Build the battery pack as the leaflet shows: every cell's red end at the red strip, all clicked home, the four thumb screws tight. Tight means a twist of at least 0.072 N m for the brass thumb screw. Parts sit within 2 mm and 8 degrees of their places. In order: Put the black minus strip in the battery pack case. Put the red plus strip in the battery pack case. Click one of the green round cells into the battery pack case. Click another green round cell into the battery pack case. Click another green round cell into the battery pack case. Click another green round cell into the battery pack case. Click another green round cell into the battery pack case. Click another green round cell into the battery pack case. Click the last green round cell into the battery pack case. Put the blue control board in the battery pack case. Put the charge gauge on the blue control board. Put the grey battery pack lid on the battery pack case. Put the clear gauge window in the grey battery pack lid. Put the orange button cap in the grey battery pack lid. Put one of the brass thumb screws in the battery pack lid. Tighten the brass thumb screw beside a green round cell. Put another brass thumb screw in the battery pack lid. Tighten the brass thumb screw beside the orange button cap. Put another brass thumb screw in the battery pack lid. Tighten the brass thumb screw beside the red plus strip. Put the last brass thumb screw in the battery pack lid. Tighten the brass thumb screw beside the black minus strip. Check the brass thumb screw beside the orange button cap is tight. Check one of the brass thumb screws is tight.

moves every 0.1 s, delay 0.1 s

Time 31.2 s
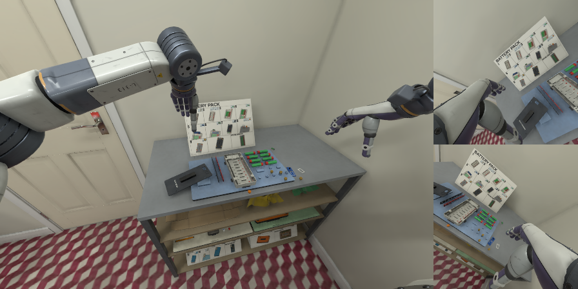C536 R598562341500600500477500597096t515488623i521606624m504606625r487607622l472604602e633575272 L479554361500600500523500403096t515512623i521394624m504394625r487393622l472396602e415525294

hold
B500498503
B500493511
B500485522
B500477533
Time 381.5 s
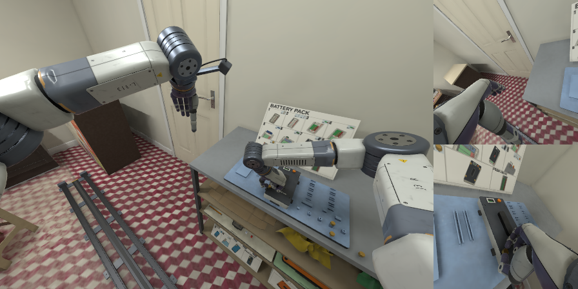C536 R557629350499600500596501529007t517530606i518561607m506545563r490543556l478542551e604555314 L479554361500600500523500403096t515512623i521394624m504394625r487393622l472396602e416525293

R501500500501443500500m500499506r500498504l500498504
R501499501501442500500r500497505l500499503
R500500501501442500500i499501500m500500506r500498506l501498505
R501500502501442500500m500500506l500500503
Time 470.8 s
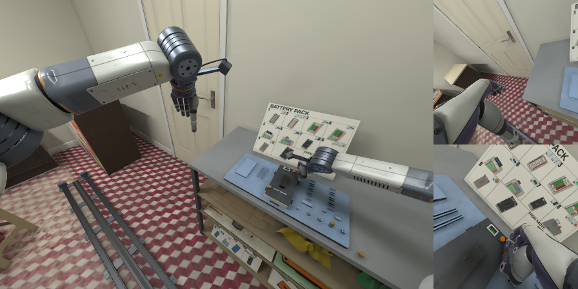C536 R596630367499600500543500590001t515535606i519558608m507545563r490543556l478541551e632558279 L479554361500600500523500403096t515512623i521394624m504394625r487393622l472396602e416525294

hold
hold
hold
R501501501499508500500
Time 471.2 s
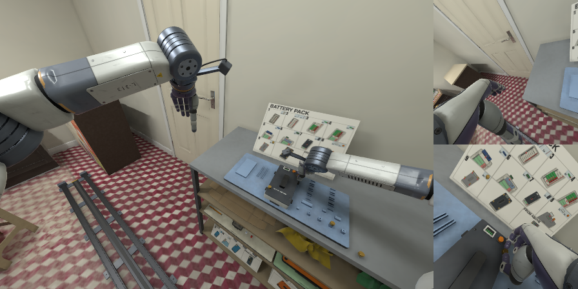C536 R596630367499600501551500586001t515535606i519558608m507545563r490543556l478541551e632558281 L479554361500600500523500403096t515512623i521394624m504394625r487393622l472396602e416525294

R501501500499516500500
R501501500499520500500
R501501500499520500500t508523484
R501501500499514500500
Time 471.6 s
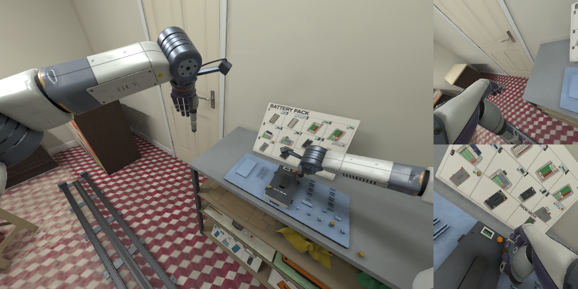C536 R596630367499600500567500575001t515535606i519558608m507545563r490543556l478541551e629558285 L479554361500600500523500403096t515512623i521394624m504394625r487393622l472396602e416525294

hold
hold
hold
R501501500500508500500
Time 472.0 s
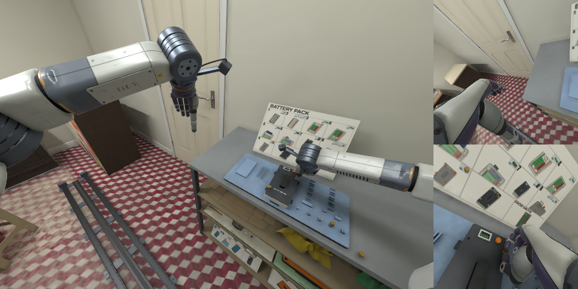C536 R596630367499600500573501569001t515535606i519558608m507545563r490543556l478541551e628558287 L479554361500600500523500403096t515512623i521394624m504394625r487393622l472396602e415525294

R501501500500516500500
R500501501499520500500
R500501501499519500500t509524484e490498517
R500501501499514500500
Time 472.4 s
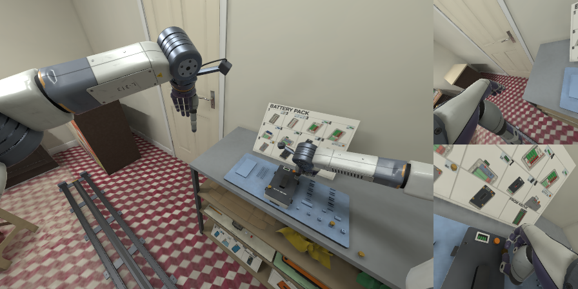C536 R596630367499600500585501553001t515534607i519558608m507545563r490543556l478541551e626559292 L479554361500600500523500403096t515512623i521394624m504394625r487393622l472396602e415525294

hold
hold
hold
Rt505513493i502489494
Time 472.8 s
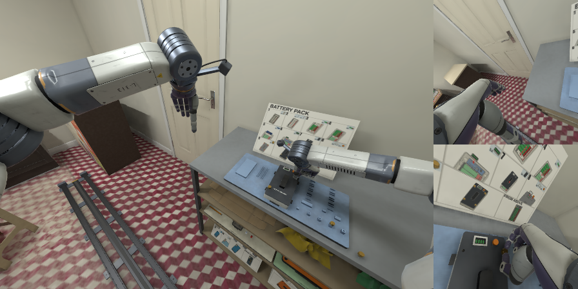C536 R596630367500600500589501546001t515534607i519558608m507545563r490543556l478541551e625558293 L479554361500600500523500403096t515512623i521394624m504394625r487393622l472396602e415525294

Rt499500500i500499500
Rt499498500i499502500
Rt500496500i499504500
Rt501491501i498510500m500499503r500499502l500499501
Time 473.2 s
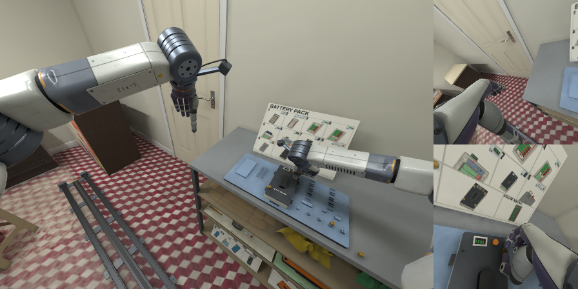C536 R596630367500600500589501546003t514533607i519559608m507545563r490543556l478541551e624558293 L479554361500600500523500403096t515512623i521394624m504394625r487393622l472396602e415525294

Rt503491501m500499506r500497503l500498505
Rt503496500i499505500m500500506r500498506l500499504
Rt502501499m500500506r500499504l500499503
R500499500i500499499m500500506l501500502
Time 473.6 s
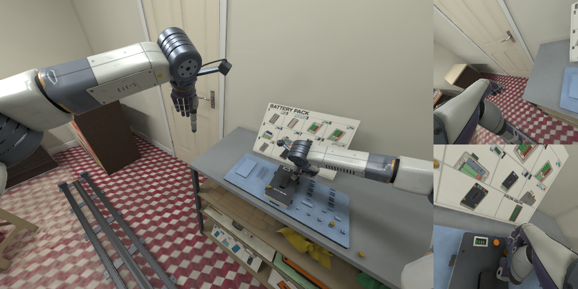C536 R596630367499600499589501546015t517525607i518567608m507544569r490540561l478540555e624558293 L479554361500600500523500403096t515512623i521394624m504394625r487393622l472396602e415525294

R500497500r500500502
R500494500t500501500r500500502l500500502
R500492500r500500502l500500502
R500493500r500500502
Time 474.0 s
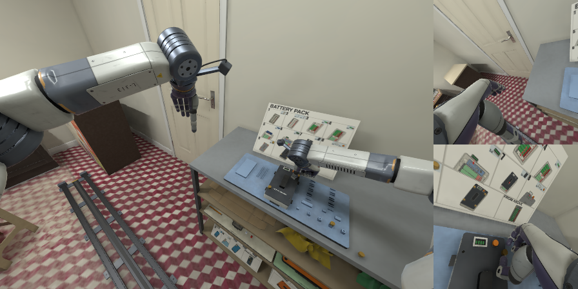C536 R596629367499600499589501546013t517527607i518566607m507544574r490540563l478539557e625558293 L479555361500600500523500403096t515512623i521394624m504394625r487393622l472396602e415525293

Rr500500502l500500502
Rr500500502
hold
hold
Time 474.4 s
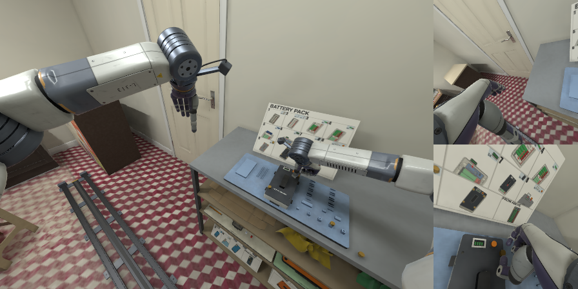C536 R596627367499600499589501546012t517527607i518566607m507544574r490540566l478539559e625558293 L479555361500600500523500403096t515512623i521394624m504394625r487393622l472396602e415525293

R500498500l501500500
R500496499500499500500
R501493497500496500500
R501492495500493500500
R502491493501489501500
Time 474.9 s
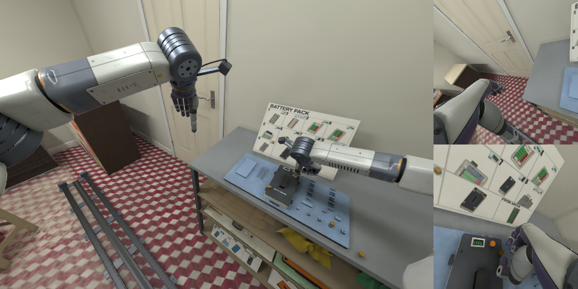C536 R596625366499600499587501550012t517527607i518566607m507544574r490540566l479539559e626557290 L479555361500600500523500403096t515512623i521394624m504394625r487393622l472396602e415525293

R503493490501485501500
R504495486500479500500
R504498482500475500500
R505499479500470500500
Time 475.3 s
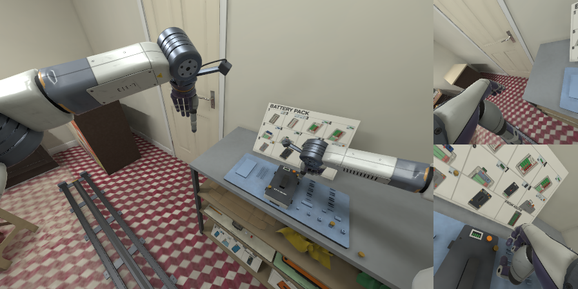C536 R598623360499600499568501574012t517527607i518566607m507544574r490540566l479539559e632557279 L479555361500600500523500403096t515512623i521394624m504394625r487393622l472396602e415525293

R505500477500467500500
R506500476500464500500
R506500476500464501500e510503448
R506500475500464501500e508505448
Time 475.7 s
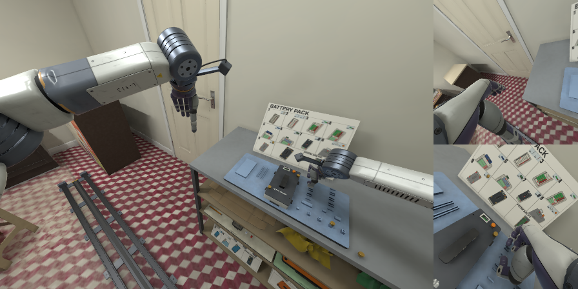C536 R600623352500600499532501595012t517527607i518566607m507544574r490540566l479539559e637558260 L479554361500600500523500403096t515512623i521394624m504394625r487393622l472396602e415525294

R506500475500464501500
R507500470500464500500
R509500464500464500500
R511500455500467501500e497498448
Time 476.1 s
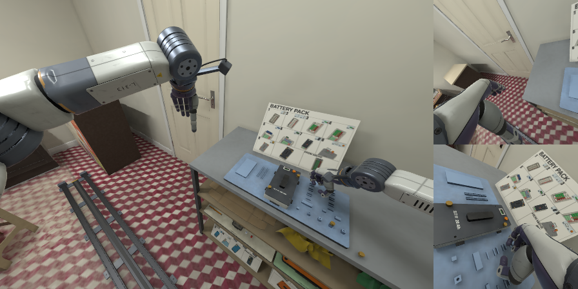C536 R603623338501600499478501598012t517527607i518566607m507544574r490540566l479539559e639558242 L479554361500600500523500403096t515512623i521394624m504394625r487393622l472396602e415525293

R514500448500470501500e493502446
R515500442500472501500e489504443
R514500441500473500500e486505446
R513500441500474501500e483509449
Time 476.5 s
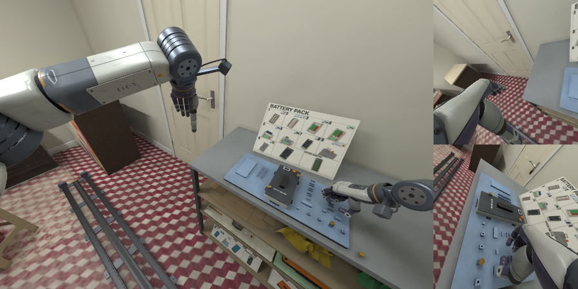C536 R608623319501600500448500585012t517527607i518566607m507544574r490540566l479539559e635559221 L479554361500600500523500403096t515512623i521394624m504394625r487393622l472396602e415525294

R513502442499475501500e482511456
R512506447499477501500e483509464
R510513454499480501500e485509472
R507520468499486501500
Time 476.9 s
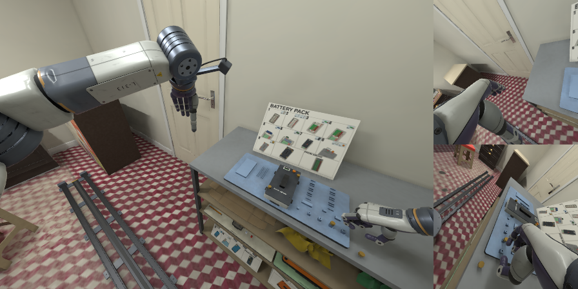C536 R613625299500600501425500566012t517527607i518566607m507544574r490540566l479539559e628563205 L479554361500600500523500403096t515512623i521394624m504394625r487393622l472396602e415525294

R505524481499492500500
R502520492499496500500
R501514497
R500508499
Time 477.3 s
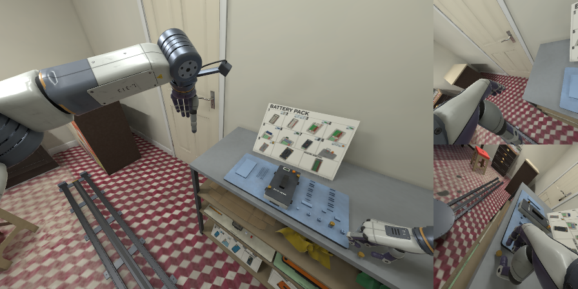C536 R614633293500600501420500560012t517527607i518566607m507544574r490540566l479539559e627566203 L479555361500600500523500403096t515512623i521394624m504394625r487393622l472396602e415525293

hold
R500501500
hold
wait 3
R500501500
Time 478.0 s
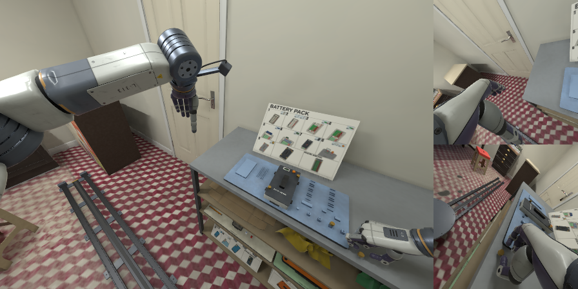C536 R614634293500600500420500560012t517527607i518566607m507544574r490540566l479539559e627566203 L479555361500600500523500403096t515512623i521394624m504394625r487393622l472396602e415525294

R500503500
R500506501
R500509501
R500510500
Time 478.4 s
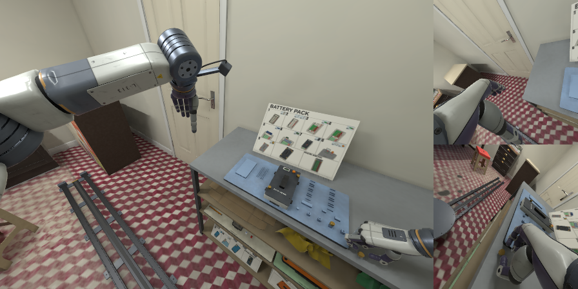C536 R614636294500600500420500560012t517527607i518566607m507544574r490540566l479539559e627566204 L479555361500600500523500403096t515512623i521394624m504394625r487393622l472396602e415525294

R500508500
R500505500
hold
R500501500
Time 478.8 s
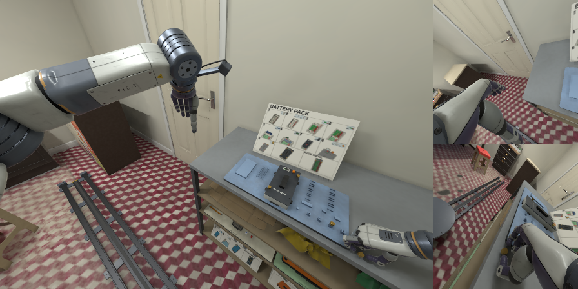C536 R614639294500600500420500560012t517527607i518566607m507544574r490540566l479539559e627567205 L479555361500600500523500403096t515512623i521394624m504394625r487393622l472396602e415525294

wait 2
Rt500505500i500495501
hold
Ri500495500
Ri501494500
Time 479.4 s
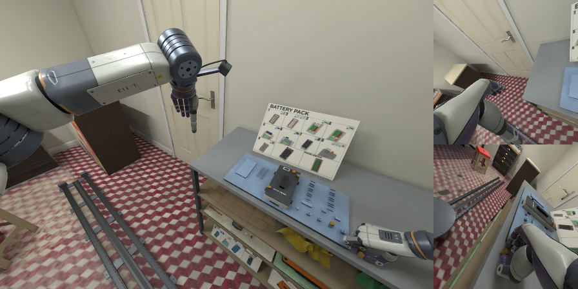C536 R614639294500600500420500560006t517531607i518562608m507544574r490540566l479539559e627567205 L479555361500600500523500403096t515512623i521394624m504394625r487393622l472396602e415525294

Rt500501500i501494500
Rt500502500i501495500
Rt500500499i500499499
Rt501502498i501498498m500500499r500500498l500500499
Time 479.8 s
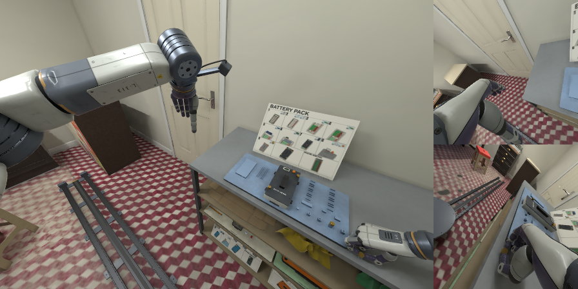C536 R614638294500600500420500560003t517532607i519557609m507544574r490540566l479539559e627567205 L479555361500600500523500403096t515512623i521394624m504394625r487393622l472396602e415525294

Rt501505496i501495496m500500497r500500497l500500497
Rt501505497
Rt500505498i500493497m500500497r500500497l501500497
Ri501493497m500500497r500500497
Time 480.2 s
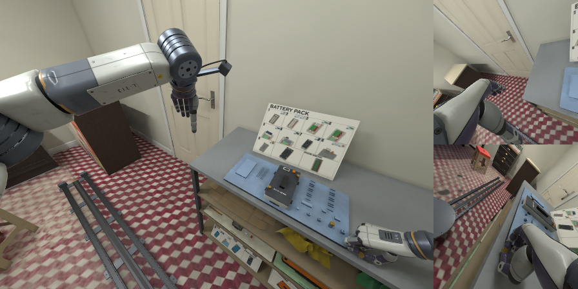C536 R614639294500600500420500560002t518534606i519557607m507544571r490540563l479539557e627567205 L479555361500600500523500403096t515512623i521394624m504394625r487393622l472396602e415525294

Rm500500497r500500497l501501498
Rm500500497r500500497l500500498
hold
Rm500500497r500501497l500500498
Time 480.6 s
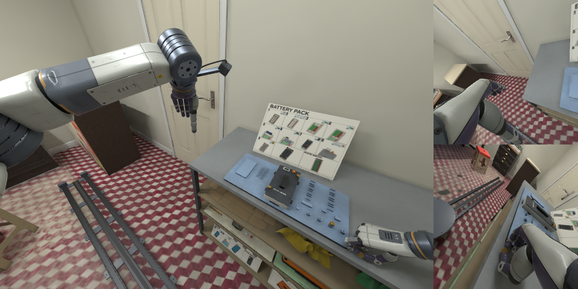C536 R614639294500600500420500560001t518534606i519557608m507544567r491540559l479540554e627567205 L479555361500600500523500403096t515512623i521394624m504394625r487393622l472396602e415525294

R500499500
R500498500m500500497l500501498
R500495500
R500492500m500501498r499501499l500501499
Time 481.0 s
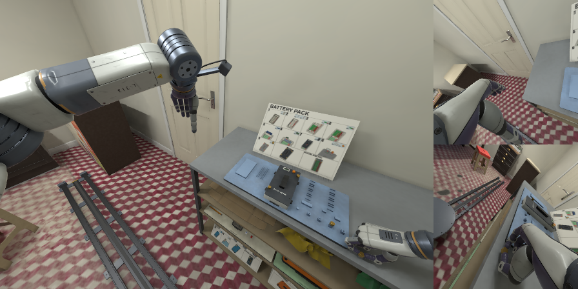C536 R614638294500600500420500560001t518534606i519557608m507544564r491541557l479541552e627567204 L479555361500600500523500403096t515512623i521394624m504394625r487393622l472396602e415525294

R500488500
R500484500
R500478500r500502499l500501500
R499474500499499500500e499496497
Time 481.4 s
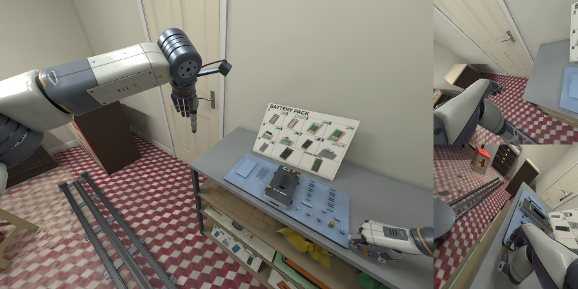C536 R614632294500600500420500560002t518534606i519557608m507545563r490542556l478541551e627565203 L479555361500600500523500403096t515512623i521394624m504394625r487393622l472396602e415525294

R496474503499495500500
R493479508500490500500
R488487514500483500500
R484494518500477500500
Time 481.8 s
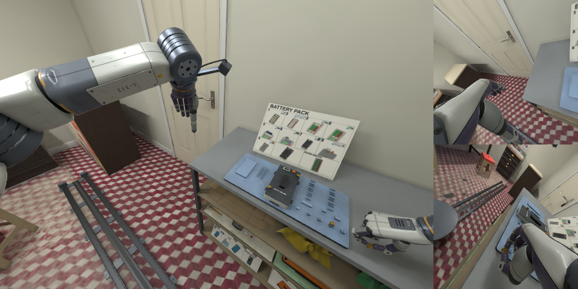C536 R611623296500600500413500549002t518534606i519557608m507545563r490543556l478542551e629564207 L479555361500600500523500403096t515512623i521394624m504394625r487393622l472396602e415525294

R480499522500471500500
R477500525500467500500
R475500527500464500500
R474500527500464500500
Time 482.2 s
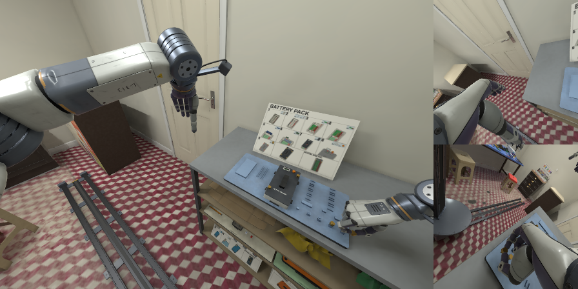C536 R603623305501600500400500509002t518534606i519557608m507545563r490543556l478542551e636563228 L479555361500600500523500403096t515512623i521394624m504394625r487393622l472396602e415525294

R474500527499464500500
R474500526499464500500
R474500527500464500500
R474500527500464500500
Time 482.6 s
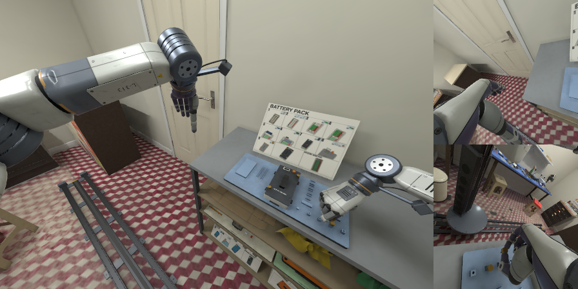C536 R593623315500600500408500461002t518534606i519557608m507545563r490543556l478542551e638560254 L479555361500600500523500403096t515512623i521394624m504394625r487393622l472396602e415525293

R474500527500464500500
R474500527500464500500
R474500527500463500500
R474500527500464500500
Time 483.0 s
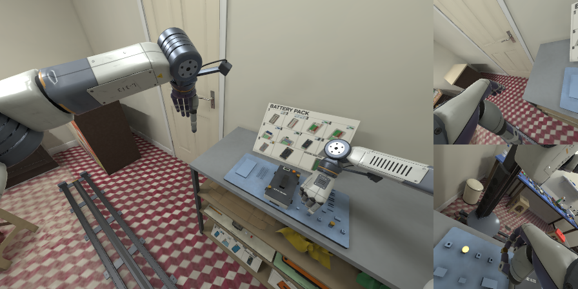C536 R583623326500600500437500422002t518534606i519557608m507545563r490543556l478542551e632557279 L479555361500600500523500403096t515512623i521394624m504394625r487393622l472396602e415525293

R475500526500465500500e471492554 Le501500500
R477501524500468500500
R481504520501473500500
R486508515500480500500
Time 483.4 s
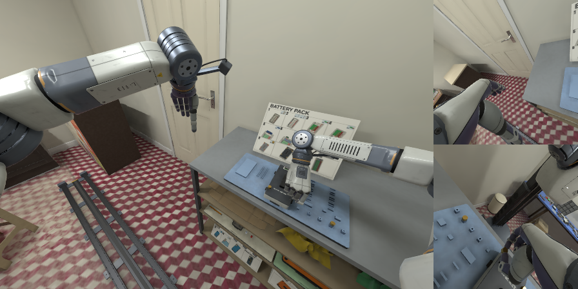C536 R573623335500600500477500403002t518534606i519557608m507545563r490543556l478542551e621554298 L479554361500600500523500403096t515512623i521394624m504394625r487393622l472396602e416525293

R492510509500488500500
R496510505500494500500
R499507501501497500500
hold
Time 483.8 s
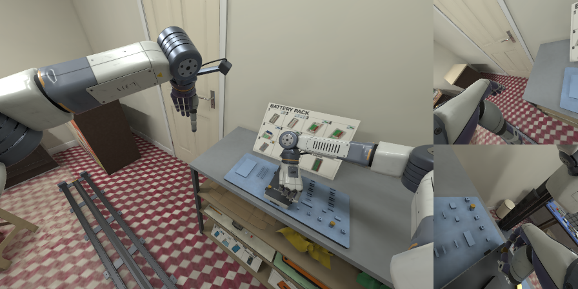C536 R571627338500600500489500401002t518534606i519557608m507545563r490543556l478542551e617555303 L479554361500600500523500403096t515512623i521394624m504394625r487393622l472396602e415525293

R500501500
hold
hold
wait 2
R501500500499501500500
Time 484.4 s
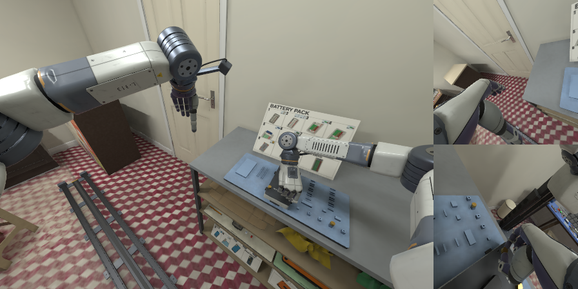C536 R571627338500600501489501401002t518534606i519557608m507545563r490543556l478542551e617555303 L479554361500600500523500403096t515512623i521394624m504394625r487393622l472396602e415525293

R503501500
R505502500499501499500
R505503500499501499500
R504503500
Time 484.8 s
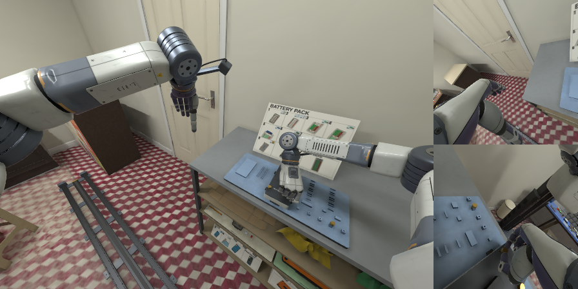C536 R573628338500600499487499401002t518534606i519557608m507545563r490543556l478542551e617556303 L479554361500600500523500403096t515512623i521394624m504394625r487393622l472396602e415525293

hold
R501502500
R500501500
hold
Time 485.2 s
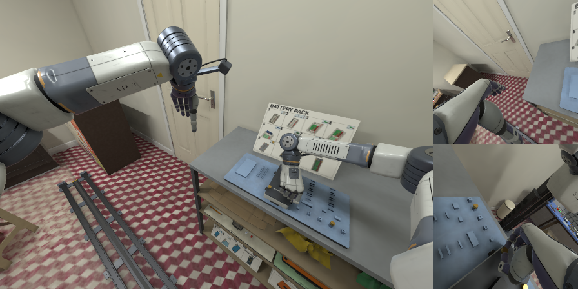C536 R573628338500600499487499401002t518534606i519557608m507545563r490543556l478542551e617556303 L479554361500600500523500403096t515512623i521394624m504394625r487393622l472396602e415525293

R499500501
hold
hold
R500500499
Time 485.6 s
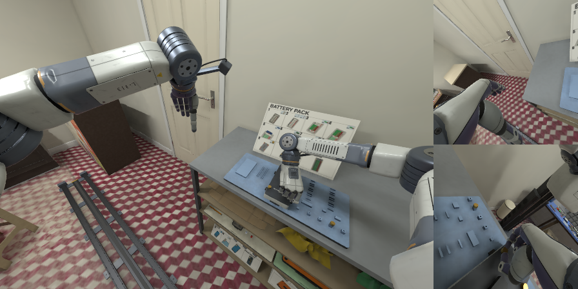C536 R573628338501600499487499401002t518534606i519557608m507545563r490543556l478542551e617556303 L479554361500600500523500403096t515512623i521394624m504394625r487393622l472396602e415525293

hold
R500501500
hold
R500502500
hold
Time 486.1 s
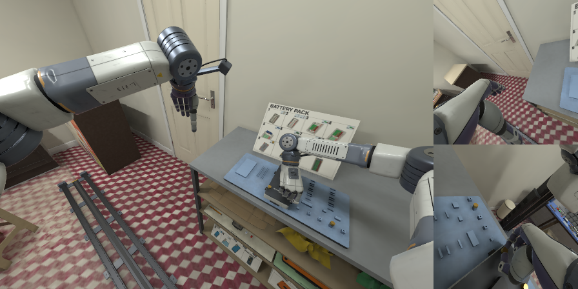C536 R573629338500600499487499401002t518534606i519557608m507545563r490543556l478542551e617556303 L479554361500600500523500403096t515512623i521394624m504394625r487393622l472396602e415525293

hold
hold
hold
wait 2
R501502501499508500500
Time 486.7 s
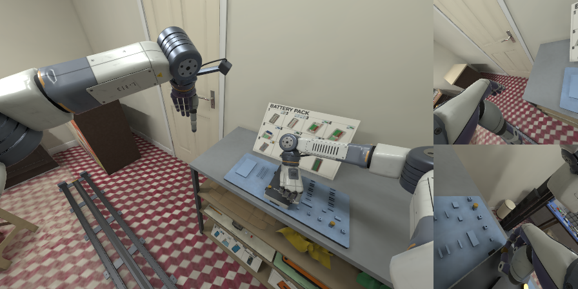C536 R573629338501600499487499401002t518534606i519557608m507545563r490543556l478542551e617556303 L479554361500600500523500403096t515512623i521394624m504394625r487393622l472396602e415525293

R501502501499515500500
R500503501500520500500e508500492
R500503500501521500500
R500503500501521500500
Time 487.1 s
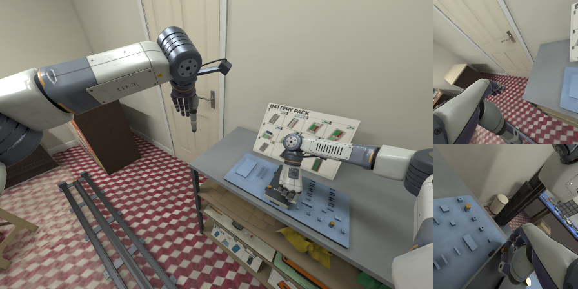C536 R573629339500600499465499406002t517534606i519557608m507545563r490543556l478542551e619557300 L479554361500600500523500403096t515512623i521394624m504394625r487393622l472396602e415525294

R501503500501520500500
R501503500501513500500
hold
R501502500500501501500
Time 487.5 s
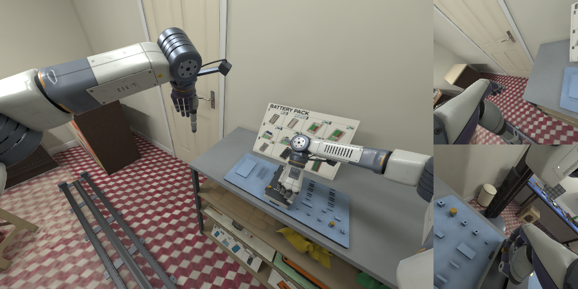C536 R573629339501600500449500414001t517534605i519557608m507545563r490543556l478542551e622557297 L479555361500600500523500403096t515512623i521394624m504394625r487393622l472396602e415525294

hold
hold
hold
R500501501500508500500
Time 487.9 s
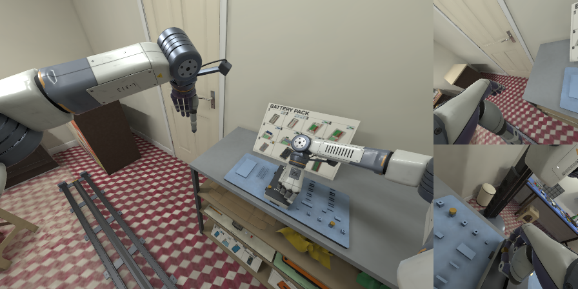C536 R573629339500600500448500415001t517534605i519557608m507545563r490543556l478542551e622557297 L479555361500600500523500403096t515512623i521394624m504394625r487393622l472396602e415525294

R500501501500516500500
R501501501500521500500
R501502500500521500500
R501502500500521500500
